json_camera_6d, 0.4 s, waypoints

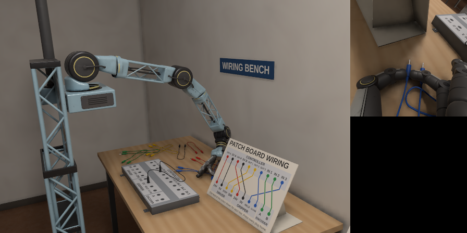R 242 334 1736, -14 83 -53, -99 -14 5, 5, tips 0 -16 157, 30 111 168, 0 12 158, -30 113 166. Base. Camera 765, -5 -97 -24
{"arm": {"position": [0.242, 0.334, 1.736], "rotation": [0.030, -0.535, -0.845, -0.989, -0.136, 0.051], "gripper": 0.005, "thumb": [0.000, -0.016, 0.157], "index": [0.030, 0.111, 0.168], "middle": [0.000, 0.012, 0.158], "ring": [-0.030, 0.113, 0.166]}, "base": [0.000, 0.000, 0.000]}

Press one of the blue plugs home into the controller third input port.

{"arm": {"position": [0.242, 0.307, 1.728], "rotation": [0.019, -0.540, -0.841, -0.991, -0.119, 0.054], "gripper": 0.000, "thumb": [0.000, -0.005, 0.151], "index": [0.030, 0.099, 0.174], "middle": [0.000, -0.005, 0.149], "ring": [-0.030, 0.109, 0.169]}, "base": [0.000, 0.000, 0.000]}
